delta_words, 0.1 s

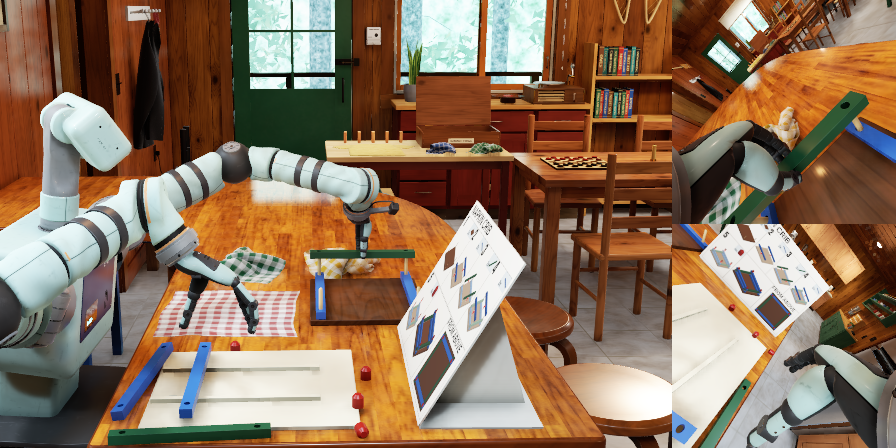R -173 446 1176, -1 100 -2, 100 1 -4, 81, tips 13 -10 103, 18 89 104, 3 90 105. L 61 543 1887, 2 100 0, 2 0 -100, 15, tips 13 -26 104, 18 -53 105, 4 -53 105. Base. Camera 1626, 0 24 97, 100 0 0

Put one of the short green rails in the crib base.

R right 0 L down 5 tipaway 0 close 15t501486495i499509497m499506498
